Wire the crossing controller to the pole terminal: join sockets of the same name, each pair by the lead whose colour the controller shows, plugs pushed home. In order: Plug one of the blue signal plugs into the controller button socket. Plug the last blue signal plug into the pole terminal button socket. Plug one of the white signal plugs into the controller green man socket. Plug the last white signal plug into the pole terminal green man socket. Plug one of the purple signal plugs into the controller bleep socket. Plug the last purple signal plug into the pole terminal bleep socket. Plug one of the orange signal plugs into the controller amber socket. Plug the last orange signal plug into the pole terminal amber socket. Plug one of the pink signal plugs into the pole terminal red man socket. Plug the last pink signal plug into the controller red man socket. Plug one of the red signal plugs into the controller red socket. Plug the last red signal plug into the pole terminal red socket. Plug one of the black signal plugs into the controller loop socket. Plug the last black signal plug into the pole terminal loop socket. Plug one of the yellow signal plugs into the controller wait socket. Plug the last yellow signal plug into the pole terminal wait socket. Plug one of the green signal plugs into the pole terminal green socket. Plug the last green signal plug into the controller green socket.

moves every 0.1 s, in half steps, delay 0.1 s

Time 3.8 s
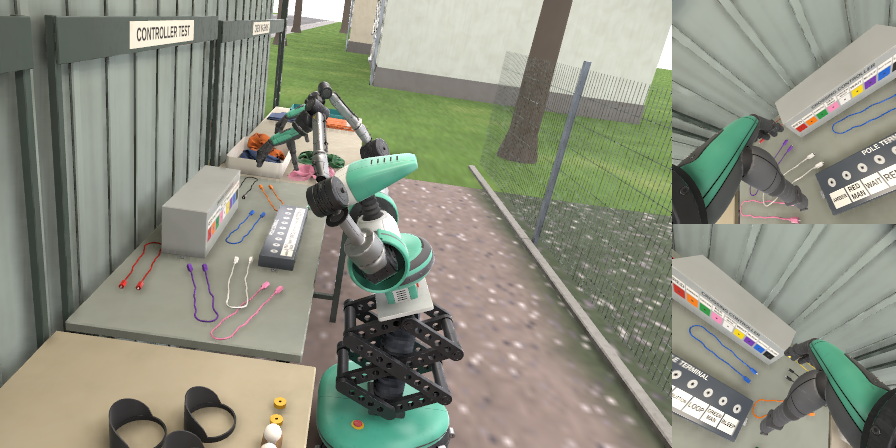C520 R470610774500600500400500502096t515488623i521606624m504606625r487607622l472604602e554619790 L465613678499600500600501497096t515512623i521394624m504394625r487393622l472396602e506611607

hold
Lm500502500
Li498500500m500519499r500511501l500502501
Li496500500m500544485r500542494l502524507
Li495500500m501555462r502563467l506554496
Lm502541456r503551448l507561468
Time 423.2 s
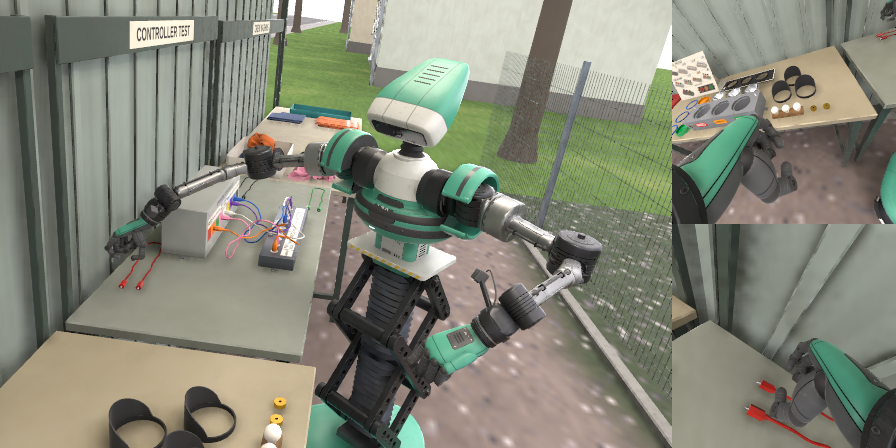C520 R366684607502598479400501492016t517526606i517568607m506544574r490540566l479539560e450616675 L559644462491596528595500532012t517472606i517434608m507456574r491460566l479461560e641598519

R502546499
R502522499e499502493
hold
hold
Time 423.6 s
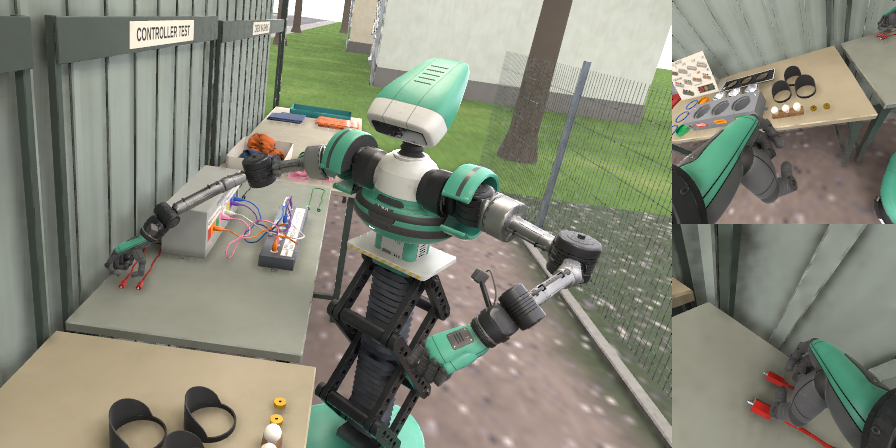C520 R366693607502598479400501492016t517526606i517568607m506544574r490540566l479539560e450618672 L559644462491596528595500532012t517472606i517434608m507456574r491460566l479461560e641598519

hold
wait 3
R502498499
hold
hold
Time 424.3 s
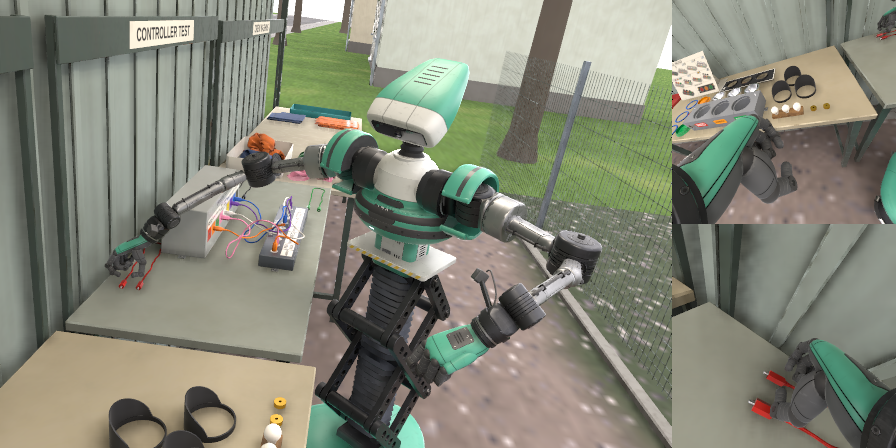C520 R367693606502598479400500492016t517526606i517568607m506544574r490540566l479539560e450617672 L559644462491596528595500532012t517472606i517434608m507456574r491460566l479461560e641598519

R500500500
hold
R500500497
R501500489
R499498474
R497498460498502501500
R495502451
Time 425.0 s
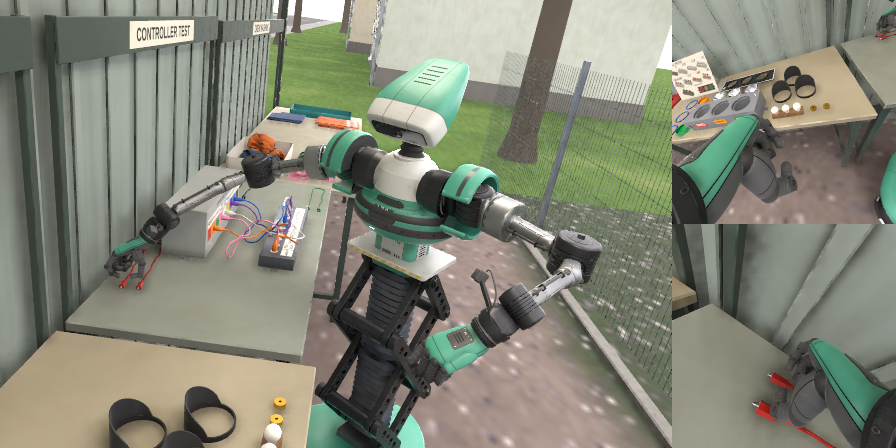C520 R366692603502598479400500492016t517526606i517568607m506544574r490540566l479539560e450619669 L559644462491596528595500532012t517472606i517434608m507456574r491460566l479461560e641598519

R496512456501502502500
R498520467501502502500
R500528484
R500530497
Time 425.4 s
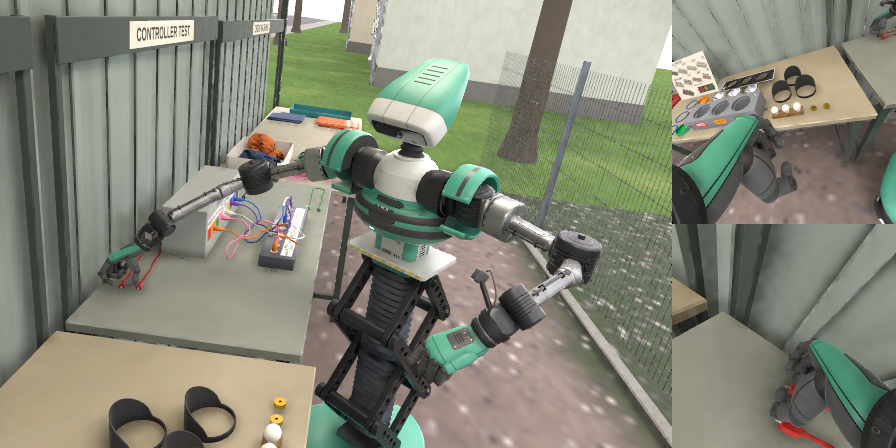C520 R366695595501598479400500494016t517526606i517568607m506544574r490540566l479539560e450622661 L559644462491596528595500532012t517472606i517434608m507456574r491460566l479461560e641598519

R501522513
R498508525
R498500531
R498498531
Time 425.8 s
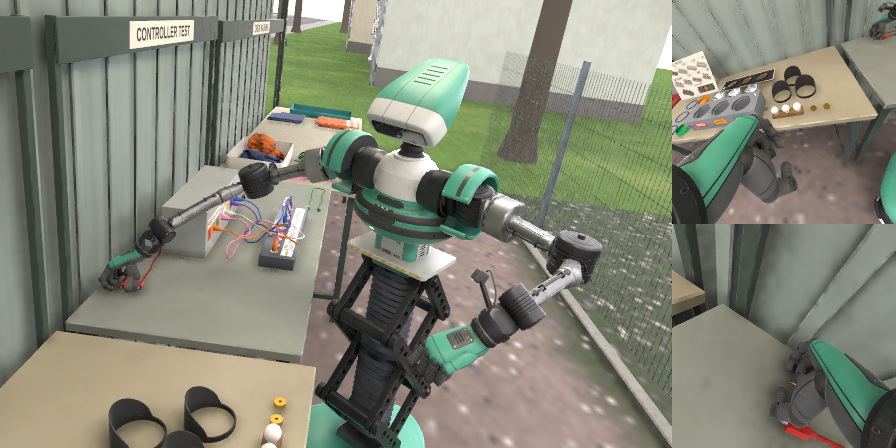C520 R365699597501598479400499494016t517526606i517568607m506544574r490540566l479539560e450623662 L559644462491596528595500532012t517472606i517434608m507456574r491460566l479461560e641598519

R498500531
R498498534
R498498531
R498500531
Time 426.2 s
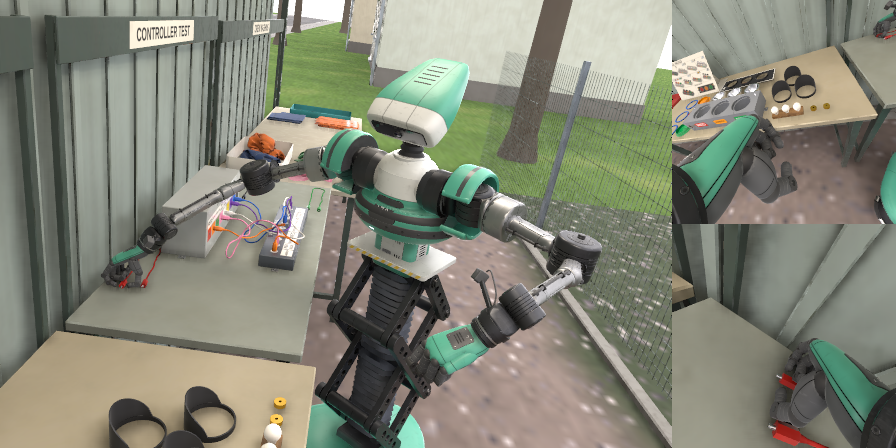C520 R365699603501598479400499494016t517526606i517568607m506544574r490540566l479539560e450622667 L559644462491596528595500532012t517472606i517434608m507456574r491460566l479461560e641598519

hold
R501498502
R502498487
R500498484
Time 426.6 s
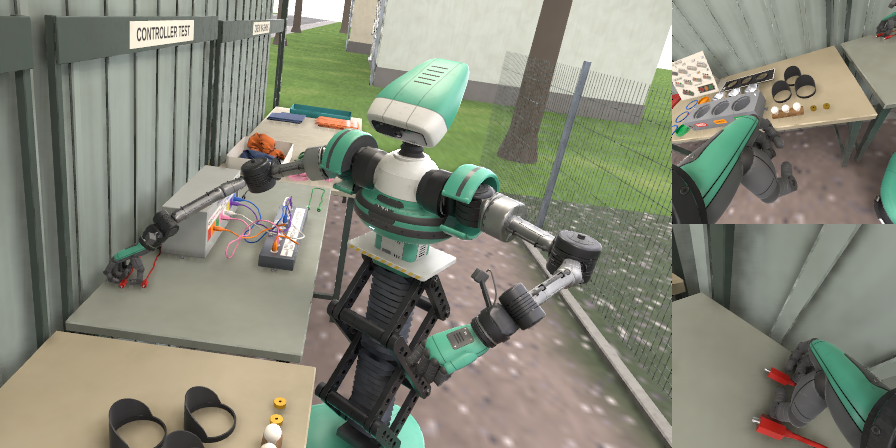C520 R365699607501598479400499494016t517526606i517568607m506544574r490540566l479539560e451621669 L559644462491596528595500532012t517472606i517434608m507456574r491460566l479461560e641598519

R501500489
hold
R500500500
hold
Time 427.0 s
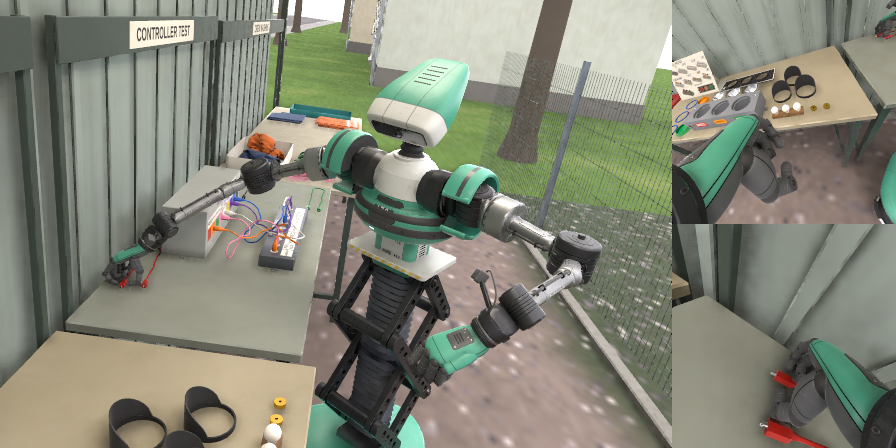C520 R365699605501598479400499494016t517526606i517568607m506544574r490540566l479539560e451622668 L559644462491596528595500532012t517472606i517434608m507456574r491460566l479461560e641598519

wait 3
R500504503
R500508503500502500500
R500510503
R500500500500500500500
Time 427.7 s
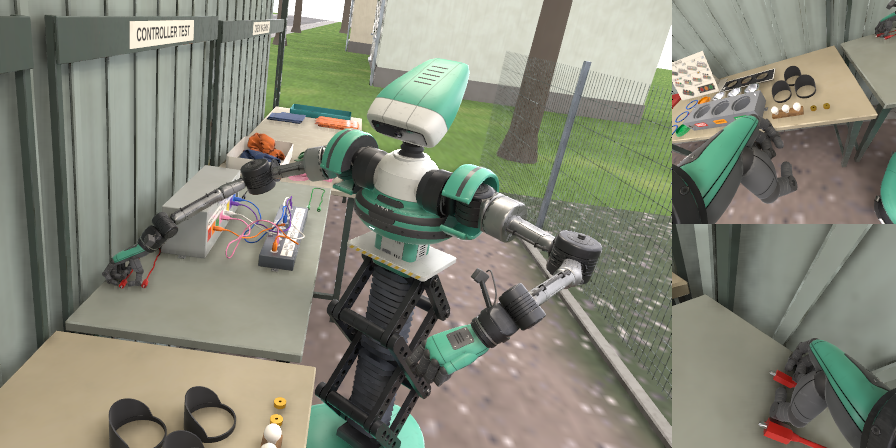C520 R365699605500598479400499494016t517526606i517568607m506544574r490540566l479539560e451622667 L559644462491596528595500532012t517472606i517434608m507456574r491460566l479461560e641598519

hold
Rt499499501
hold
hold
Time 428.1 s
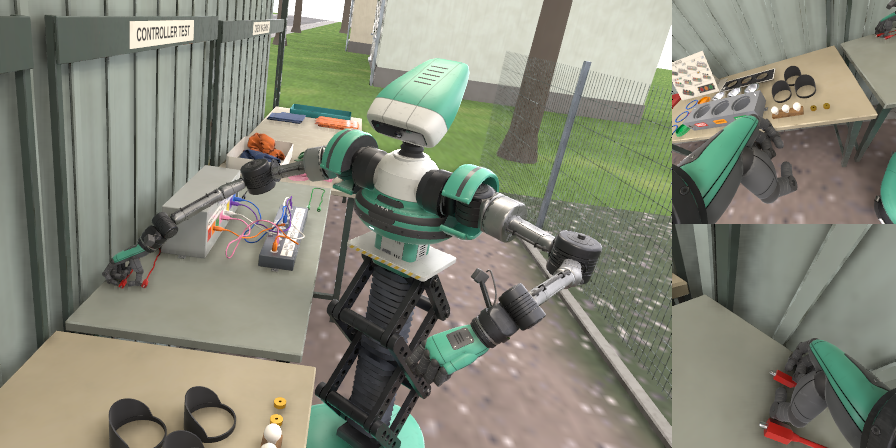C520 R365699605501598479400499494016t517525606i517568607m506544574r490540566l479539560e451622668 L559644462491596528595500532012t517472606i517434608m507456574r491460566l479461560e641598519

hold
R500494500t500505500i500495500
R500490500
R498490501i500495500
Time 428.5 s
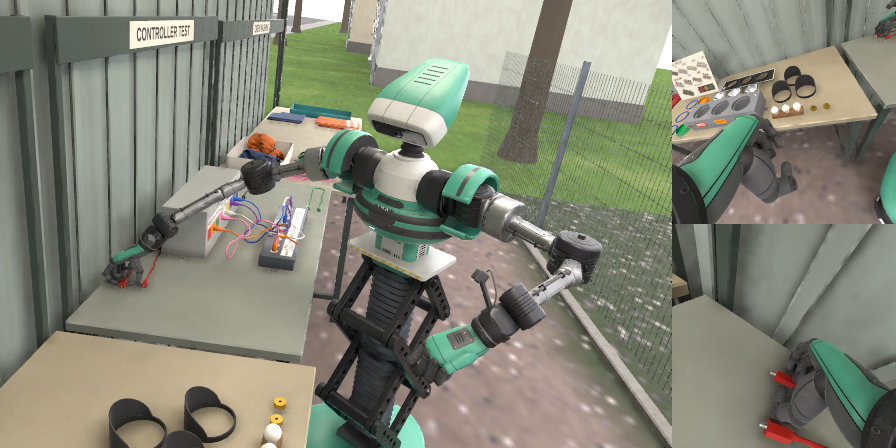C520 R365699605501598479400499494013t517528607i517566608m506544574r490540566l479539560e451621668 L559644462491596528595500532012t517472606i517434608m507456574r491460566l479461560e641598519

Ri501495500
Rt500501500i500495500
Rt500502500i500495500
Rt500503500i500495500
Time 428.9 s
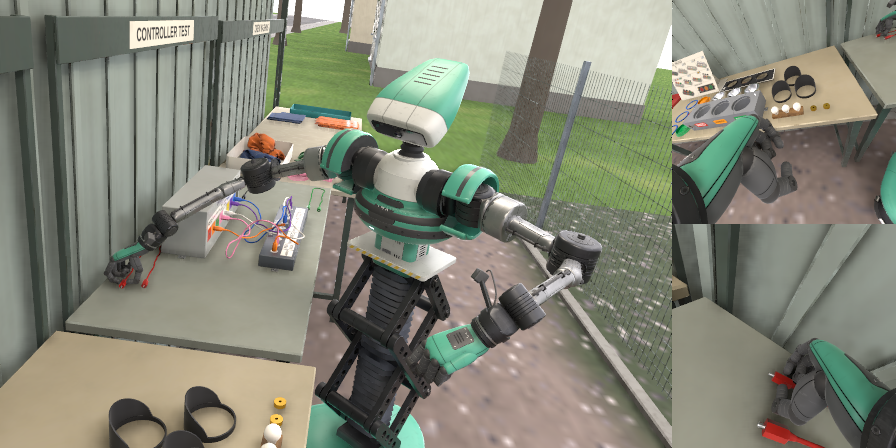C520 R365698605501598479400499494007t517531606i518561608m506544574r490540566l479539560e451621668 L559644462491596528595500532012t517472606i517434608m507456574r491460566l479461560e641598519

Rt500504500i500495500
Rt501503498i501496498
Rt502513492i503487491m500500497r500500498l500500498
Rt503522486i505480484r500500497l501500497
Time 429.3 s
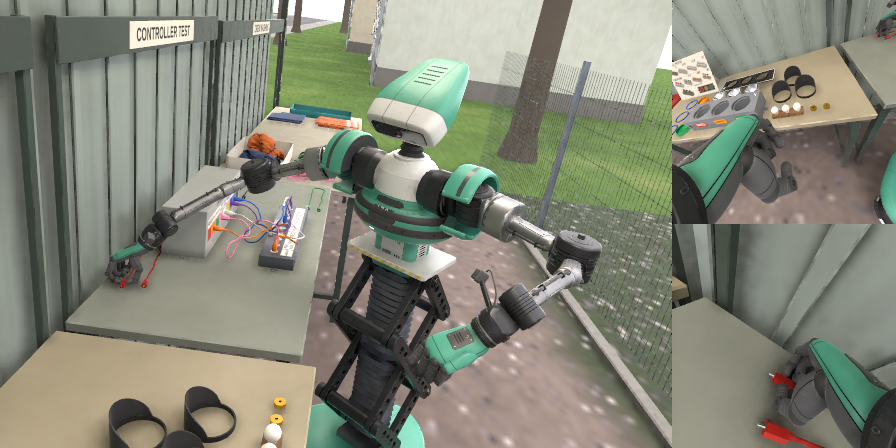C520 R365698605500598479400499494004t517532607i518558609m506544574r490540566l479539560e451621668 L559644462491596528595500532012t517472606i517434608m507456574r491460566l479461560e641598519

Rt503525484i506478482m500500497
Rt503526483i506476482m500500497r500500497l501501497
Rm500500497r500500497
Rt503526482m500500497r500500497l500500498
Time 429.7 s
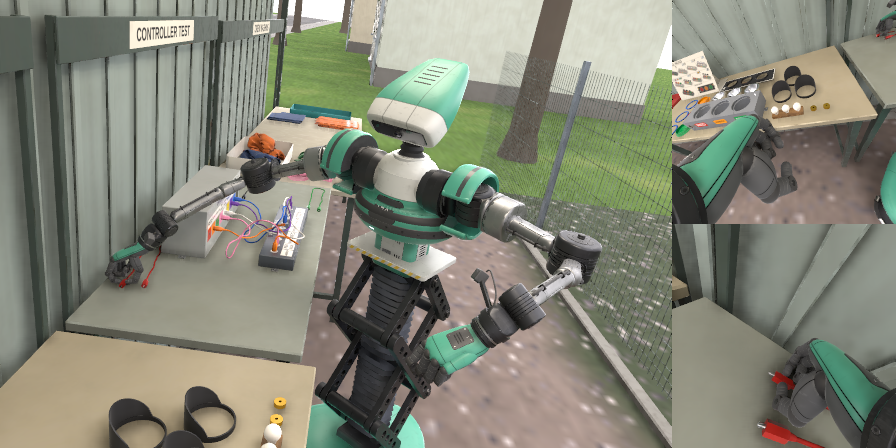C520 R365698605501598479400499494003t518533607i518558608m506544570r490540563l479539556e451621668 L559644462491596528595500532012t517472606i517434608m507456574r491460566l479461560e641598519

Rm500500497r500500497l500500498
Rt502524483i505478483
Rt501512494i502489494m500500499r500500499
Rt500499500i500499500m500500502r500500502l500500501
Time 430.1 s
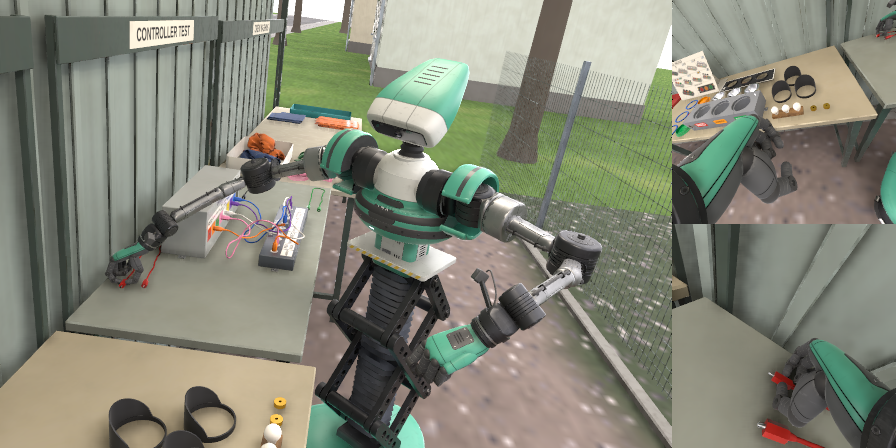C520 R365698605501598479400499494003t518533607i518557608m507544566r491540559l479540554e451621668 L559644462491596528595500532012t517472606i517434608m507456574r491460566l479461560e641598519

Ri500501500r500500502
Rt500498500i500502500
Rt500497500i500502499
Rt500495501i499504499
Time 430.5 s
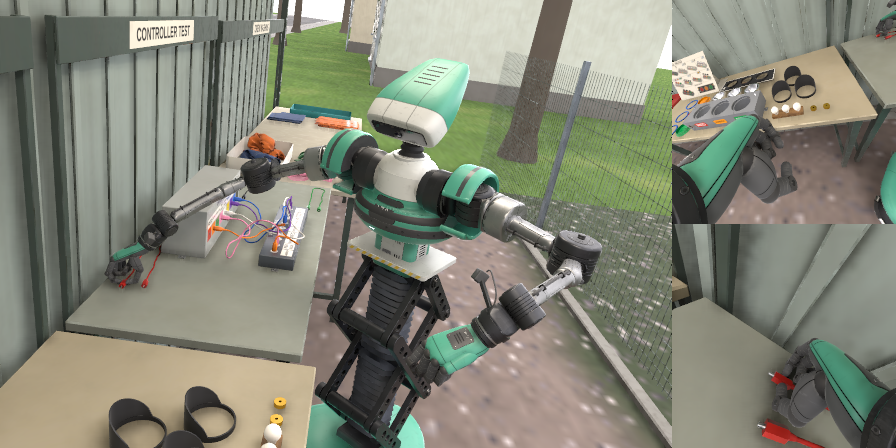C520 R365698605500598479400499494005t518532607i518559609m507544568r491540561l479540555e451621668 L559644462491596528595500532012t517472606i517434608m507456574r491460566l479461560e641598519

Rt500495500i499507499m500500503r500500502l500500502
Rt499498499m500500502
Rt500501499i500503500m500500504r500500502
Rm500500503r500500502l500500502
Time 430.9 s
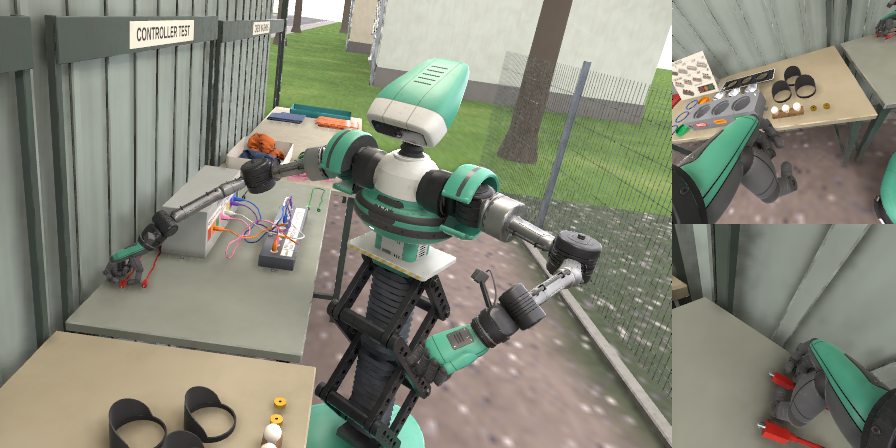C520 R365698605501598479400499494013t518527607i517566608m507544571r491540563l478540556e451621668 L559644462491596528595500532012t517472606i517434608m507456574r491460566l479461560e641598519

R500504500
R502508499m500500502r499500502l500500502
R503508500r499501502l501499502
R501504502
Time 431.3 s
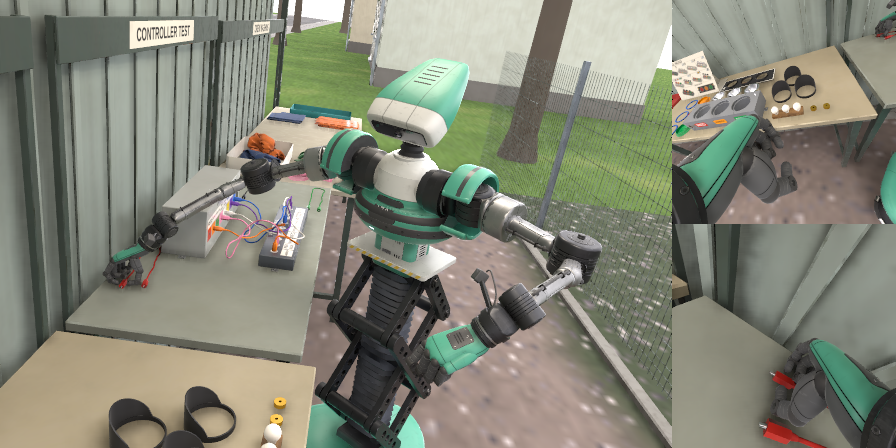C520 R365699605501598479400499494012t518528607i518566608m507544574r490540565l478540559e451622668 L559644462491596528595500532012t517472606i517434608m507456574r491460566l479461560e641598519

hold
Rt499500500
Rt499501500i500499500
Rt499505500i500495500
hold
Ri500495500
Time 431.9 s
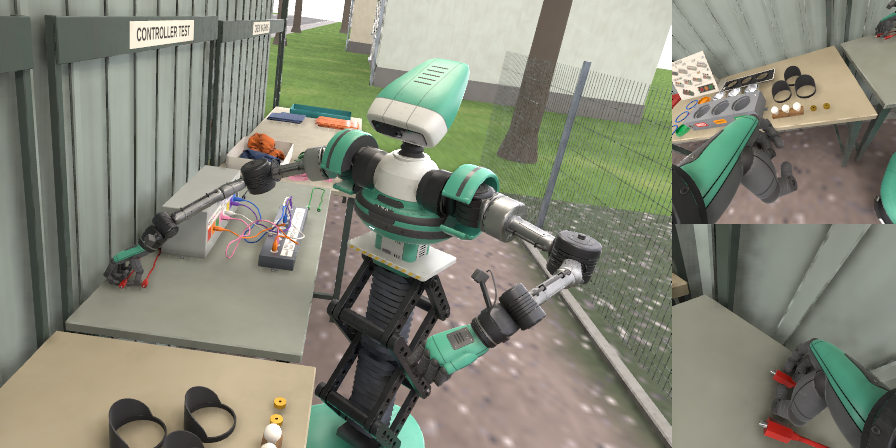C520 R365699605501598479400499494006t517532607i518562608m507544574r490540566l479539560e451622668 L559644462491596528595500532012t517472606i517434608m507456574r491460566l479461560e641598519

Rt500500499i500499499
Rt501508495i502489494m500500498r500500498l500500498
Rt502518489i504481488m500500497r500500497l500500497
Rt503523486i505479485m500500497
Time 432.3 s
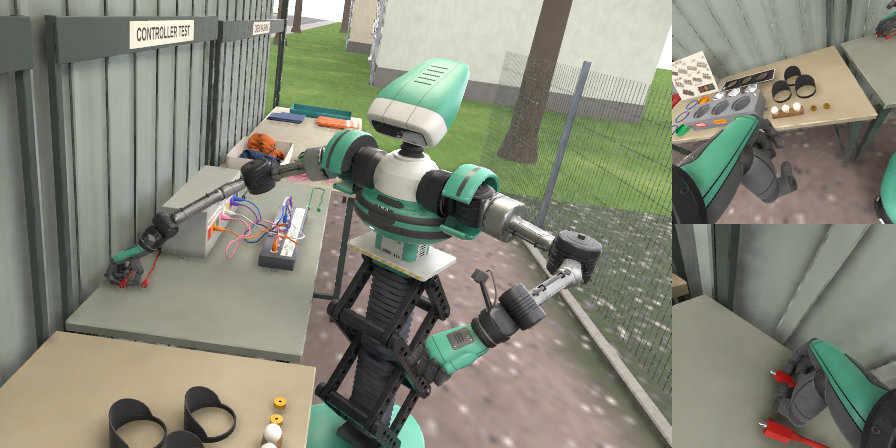C520 R365699605501598479400499494004t517533605i518559607m507544573r490540565l479539559e451622668 L559644462491596528595500532012t517472606i517434608m507456574r491460566l479461560e641598519

Rt502518490i503485491m500500497r500500497l501501497
Rt502515493i502486494m500500497r500500497
Rt502511495i502490496m500500497l501501498
Ri500490496m500500497r500500497l500500498
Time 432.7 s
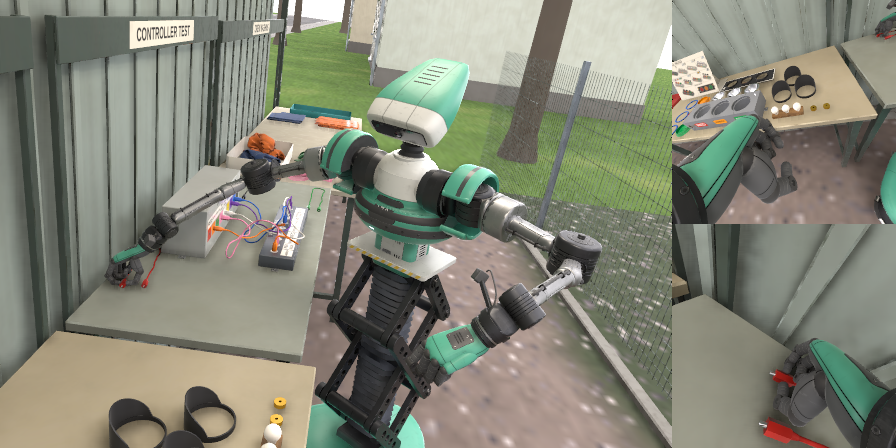C520 R365699605501598479400499494002t517534606i521558607m507544569r490540561l479540555e451622668 L559644462491596528595500532012t517472606i517434608m507456574r491460566l479461560e641598519

Rm500500497l500500498
Rm500500497r500501497l500500498
hold
Rm500500497r500501498l500501498
hold
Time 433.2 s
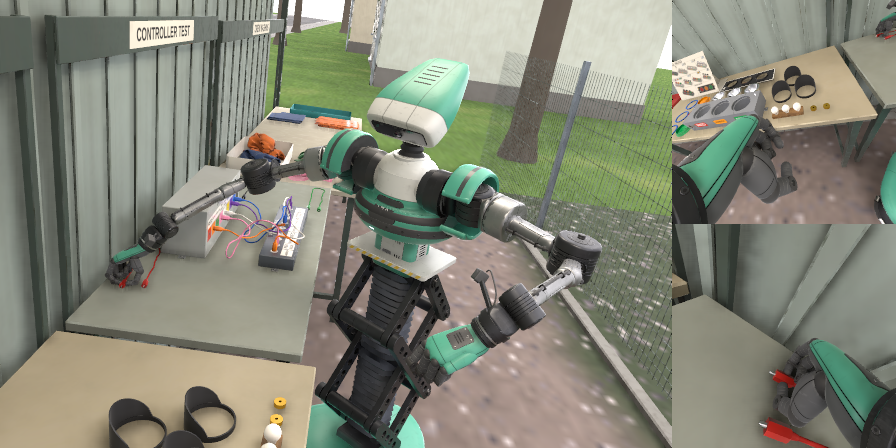C520 R365699605501598479400499494003t518534606i518558607m507544565r490541558l479540553e451622668 L559644462491596528595500532012t517472606i517434608m507456574r491460566l479461560e641598519

hold
R500486500i502491496m500501499r500501499l500501499
R502468499
R502434493
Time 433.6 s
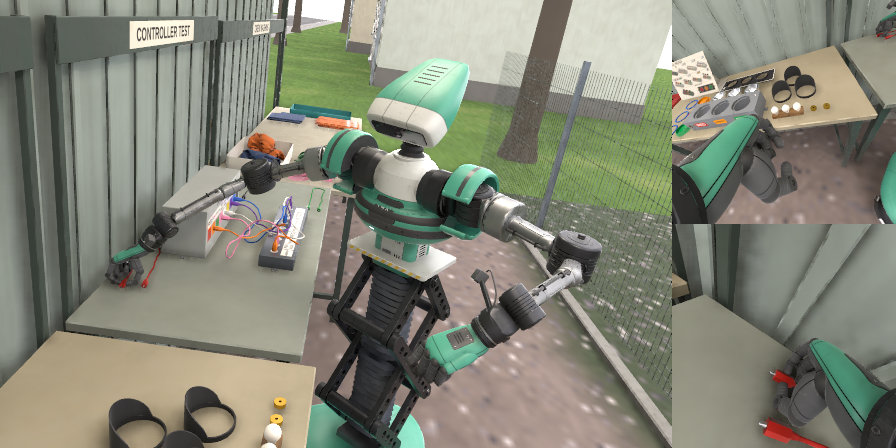C520 R365699605501598479400499494003t518534606i518558607m507544563r490541557l478541551e451621668 L559644462491596528595500532012t517472606i517434608m507456574r491460566l479461560e641598519

R509408486
R521388484t502513492i501489495r499501500
R533382487t502516490i502487493
R548382497t503518489i503485492
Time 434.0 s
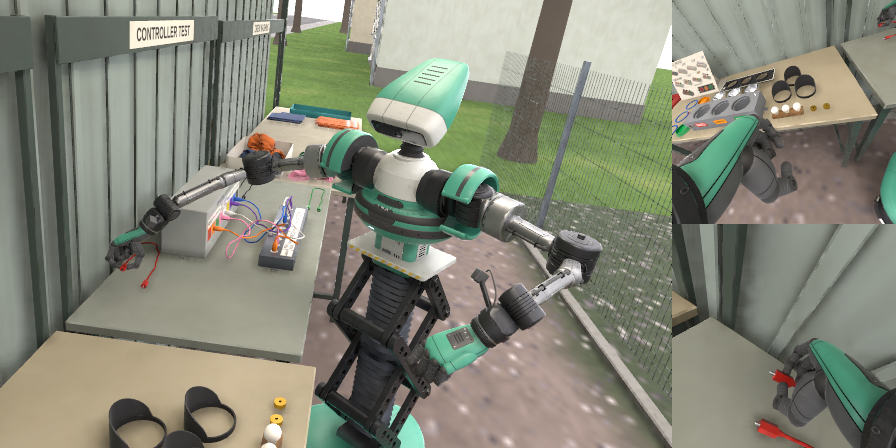C520 R367681603500598479400499494003t518534606i519558607m507545562r490542556l478542551e450615674 L559644462491596528595500532012t517472606i517434608m507456574r491460566l479461560e641598519

R563390511500502497500t503520487i504483490
R576402526500504497500t503522485i504481488
R587414538500510497500t503524483i505479486
R590432548499526496500
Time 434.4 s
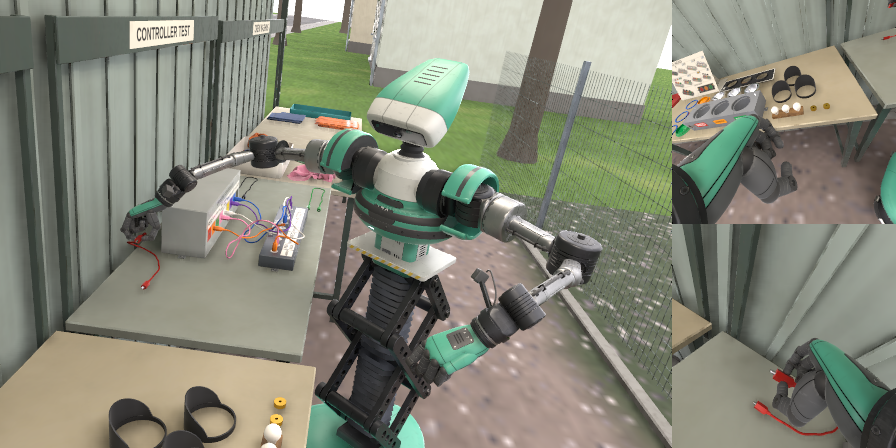C520 R379659605500598479400499496002t518534606i518558607m507545562r489543556l478542551e453604687 L559644462491596528595500532012t517472606i517434608m507456574r491460566l479461560e641598519

R590450554499542493500t503525483i505477485
R586466558499552493500
R583476560499556493500
R581486565499558493500
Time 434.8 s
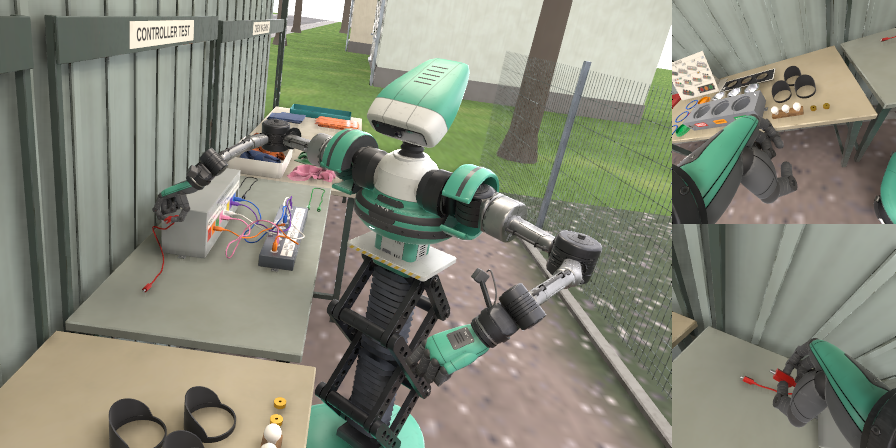C520 R398647616497598479402502522002t518535606i518558607m507545562r489543556l478542551e460593698 L559644462491596528595500532012t517472606i517434608m507456574r491460566l479461560e641598519

R581494567499558493500e528476529
R579504572501558492500e525484523
R576512574501558492500
R572522575499558493500
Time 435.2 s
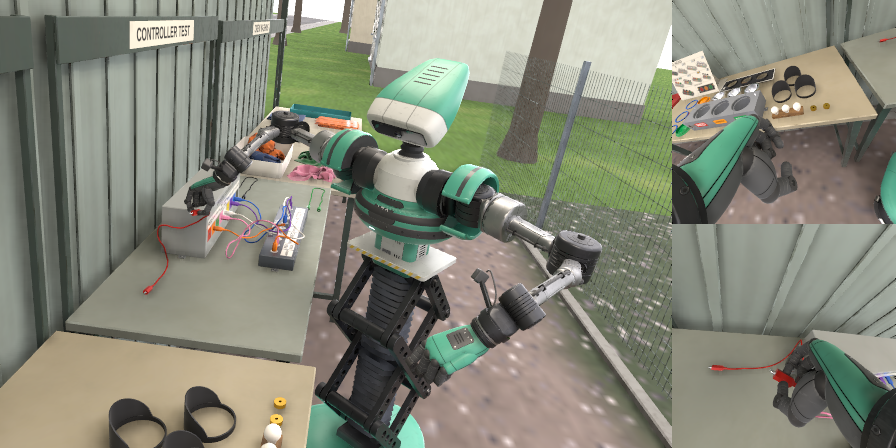C520 R416646632491598480423506563002t518535606i518558607m507545562r489543556l478542551e468586706 L559644462491596528595500532012t517472606i517434608m507456574r491460566l479461560e641598519

R569530578499560493500
R563538580501560492500
R557544580502558493500
R552554580500558494500
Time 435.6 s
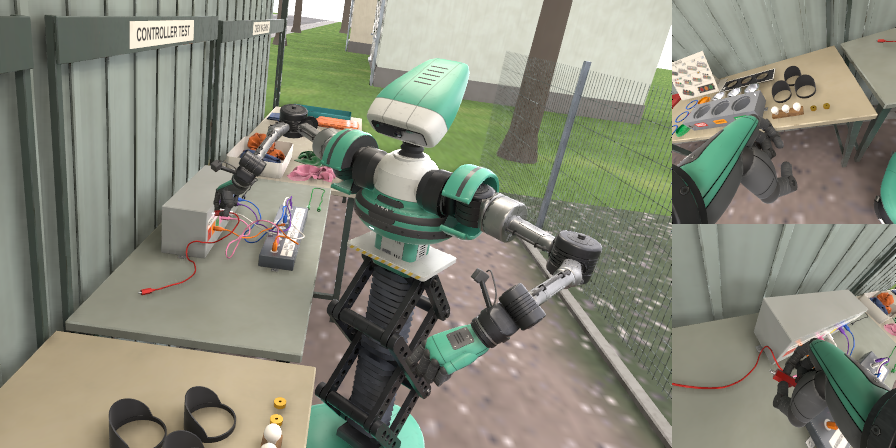C520 R428651646488598483451509587002t518535606i518558607m507545562r489543556l478542551e472581709 L559644462491596528595500532012t517472606i517434608m507456574r491460566l479461560e641598519

R543562579499558493500
R533572580499558493500
R523580578500554494500
R507582563502542496500e497532508
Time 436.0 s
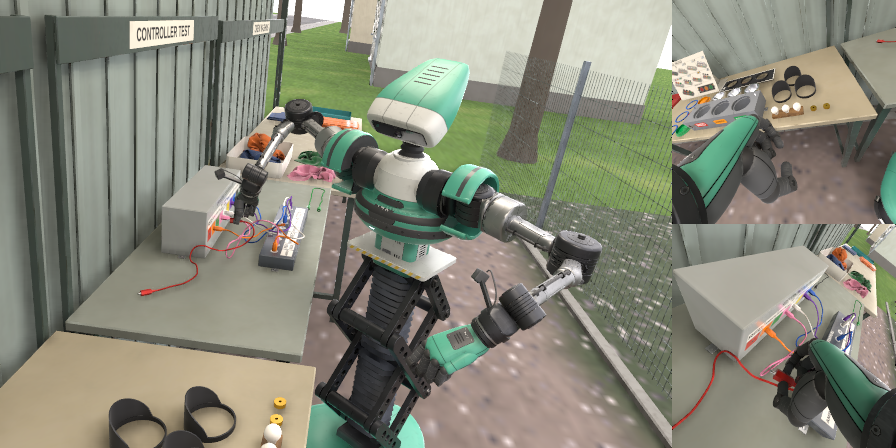C520 R437664662486598488490511599002t518535606i518558607m507545562r489543556l478542551e476578711 L559644462491596528595500532012t517472606i517434608m507456574r491460566l479461560e641598519

R494580545500526497500e499564514
R480558523500514497500e495558510
R474532510e490536498
R480510502t503524484e490512495
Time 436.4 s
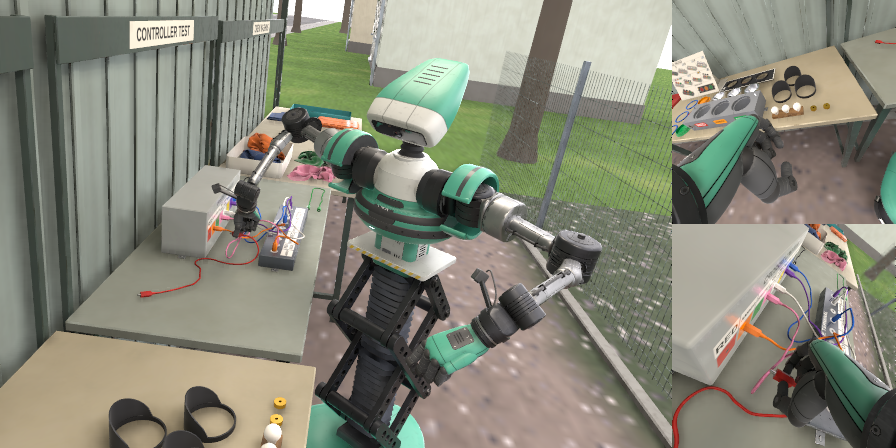C520 R436680672486599491512511599002t518535606i518558607m507545562r489543556l478542551e476587713 L559644462491596528595500532012t517472606i517434608m507456574r491460566l479461560e641598519

Rt502520487i504481488m500501499r500501499
Rt502516491i503485492m500501498r500501498l500501499
R501500502t501511494i502489495
Rm500499500r500500499
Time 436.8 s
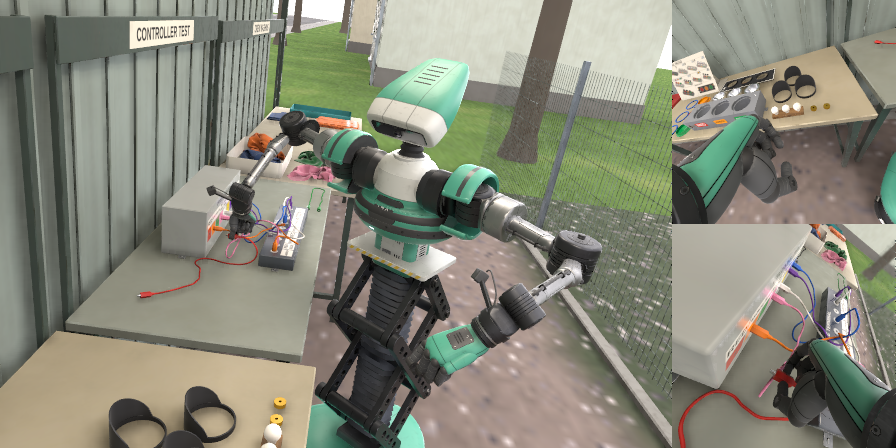C520 R434681672486599492513510599002t518535606i518558607m507546561r490543555l478542550e474589712 L559644462491596528595500532012t517472606i517434608m507456574r491460566l479461560e641598519

Rt501512493l501499501
hold
hold
R487502503500496503500
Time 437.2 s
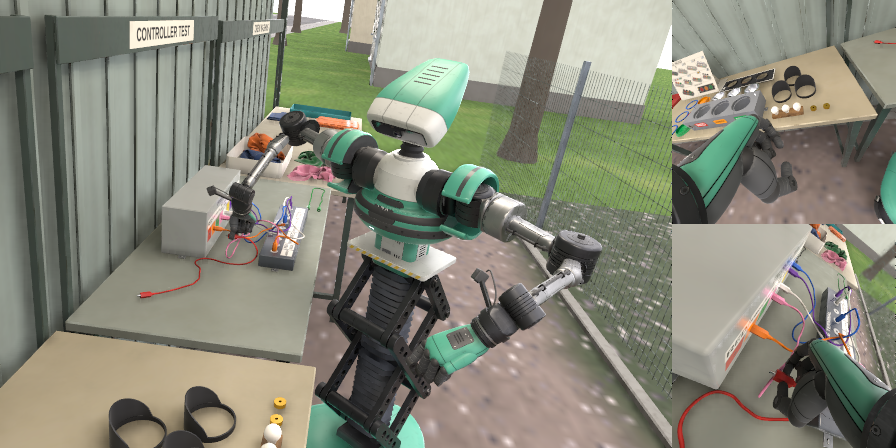C520 R434681673486599492513510599003t518534606i519558608m507545561r490543555l478542550e475589712 L559644462491596528595500532012t517472606i517434608m507456574r491460566l479461560e641598519

R476504506501494504500
R466506506500494506500
R461506507500494506500
R466504506501494504500
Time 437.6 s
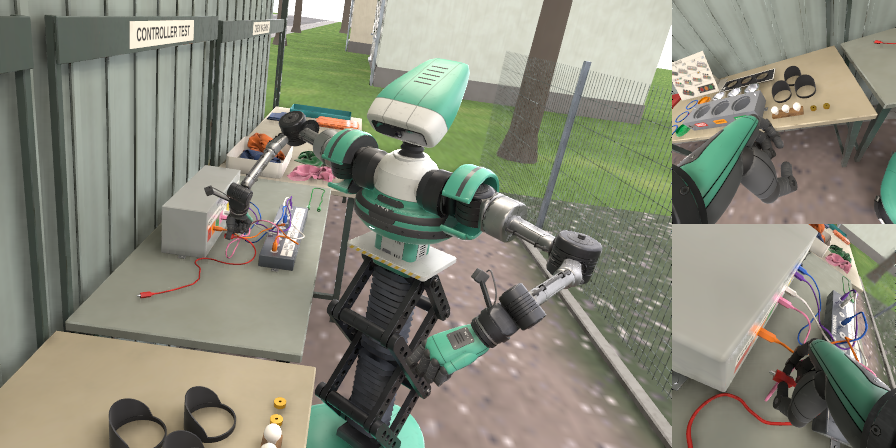C520 R429682673484598491510510599003t518534606i519558608m507545561r490543555l478542550e474589712 L559644462491596528595500532012t517472606i517434608m507456574r491460566l479461560e641598519

R476502503
R487500501
hold
hold
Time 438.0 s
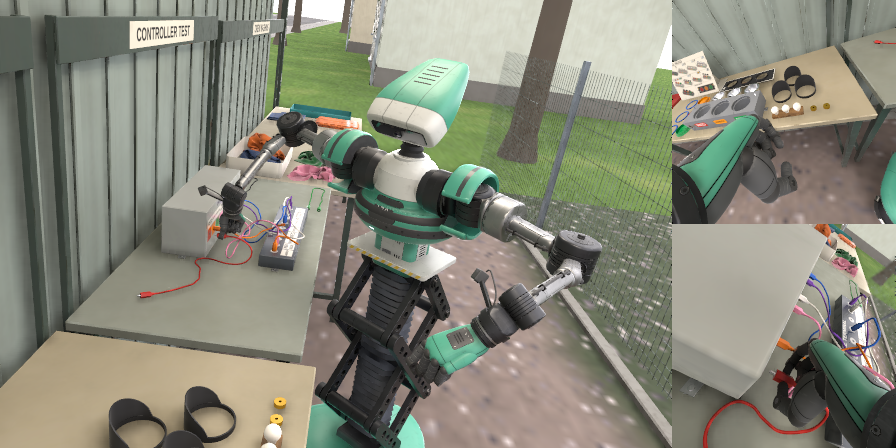C520 R424683674483598491507510599003t518534606i519558608m507545561r490543555l478542550e472589711 L559644462491596528595500532012t517472606i517434608m507456574r491460566l479461560e641598519

hold
R496500501500502500500
R490502501500504500500
R486502499500504500500
R484500500498504501500
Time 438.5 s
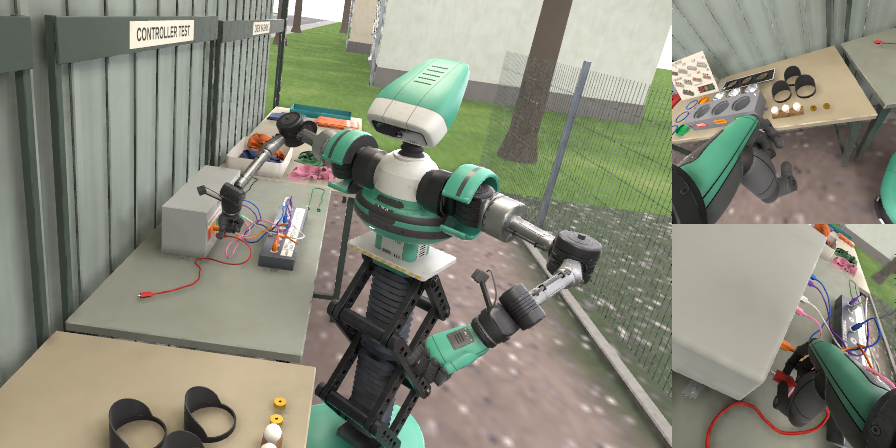C520 R423683674483598492508510599003t518534606i519558608m507545561r490543555l478542550e472590710 L559644462491596528595500532012t517472606i517434608m507456574r491460566l479461560e641598519

R484500500498504501500
R487500501
R489500499
R489498499
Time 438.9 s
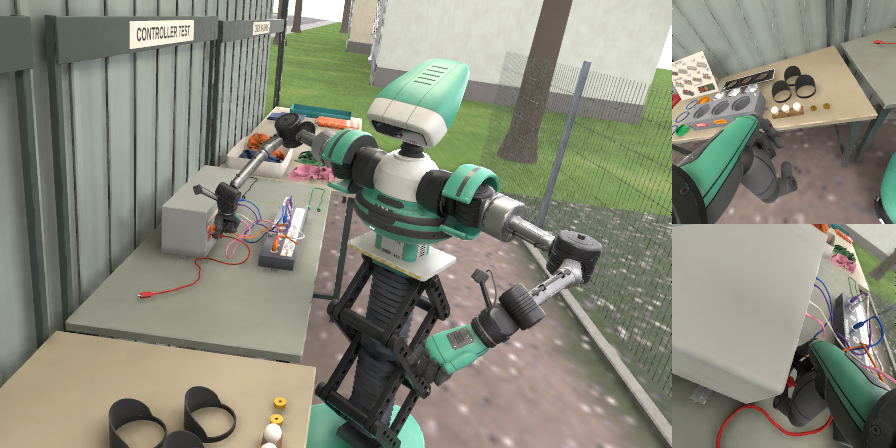C520 R420683674482598491511511599003t518534606i519558608m507545561r490543555l478542550e471590709 L559644462491596528595500532012t517472606i517434608m507456574r491460566l479461560e641598519

R486498499
R482500497t503514493i503487493m500500501r500500501
R478500496t504516491i503485491
R473500494t504518490i501482489
